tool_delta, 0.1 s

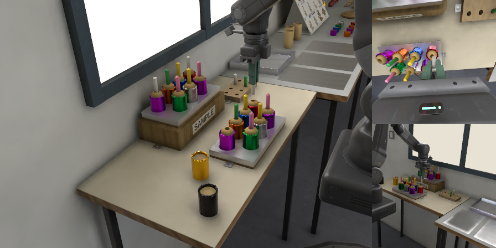R 183 451 1028, 0 100 0, 53 0 85, 11. Base. Camera 607, -3 50 86, 100 7 0

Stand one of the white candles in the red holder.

R496493501501500500496 B500500500
